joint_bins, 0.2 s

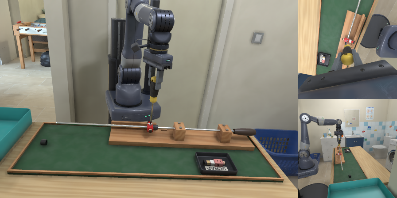R joints 0 17 74 0 90 71, 474 -1 1038, -1 -1 -100, -94 -33 1, 31. Torso joints 386. Base. Camera 1200 -271 1332, -86 30 -42, 29 95 8

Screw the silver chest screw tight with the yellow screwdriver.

128 129 128 128 129 215 50 128 128 128 128
